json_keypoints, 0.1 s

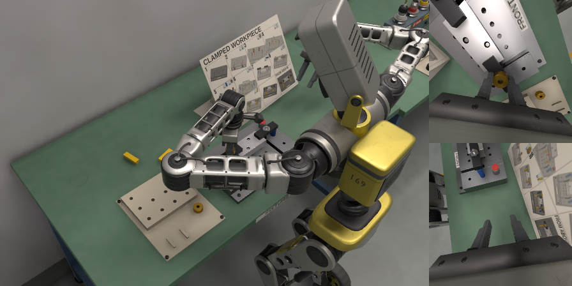R 351 -259 150, 4 50 -86, 100 -8 0, 41. L 337 151 109, 0 0 -100, -62 79 0, 30. Base. Camera -303 875 1185, 48 -48 -74, -71 -71 1
{"right": {"points": [346.3, -319.1, 253.7, 320.4, -256.7, 150.0, 381.1, -261.4, 149.9]}, "left": {"points": [336.9, 151.6, 228.7, 321.4, 171.0, 108.7, 352.3, 131.6, 108.8]}, "base": [0.0, 0.0, 0.000]}

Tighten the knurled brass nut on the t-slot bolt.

{"right": {"points": [346.2, -319.4, 254.0, 320.5, -256.8, 150.3, 381.1, -261.4, 150.3]}, "left": {"points": [337.0, 151.5, 228.9, 332.7, 173.3, 108.8, 341.0, 129.3, 108.9]}}
